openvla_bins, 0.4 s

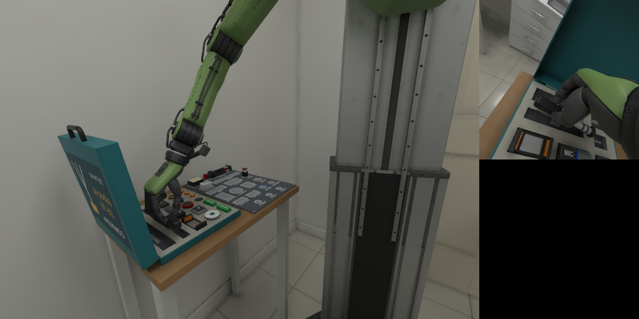R -188 146 573, 12 95 29, -76 27 -60, 16, tips 14 30 124, 24 61 126, 6 62 125, -10 43 56. Base. Camera 1159, -6 -96 -27

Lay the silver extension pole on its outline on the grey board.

108 127 113 134 176 148 4 128 128 128 128 128 128 128 128 128 128 128 128 128 128 128
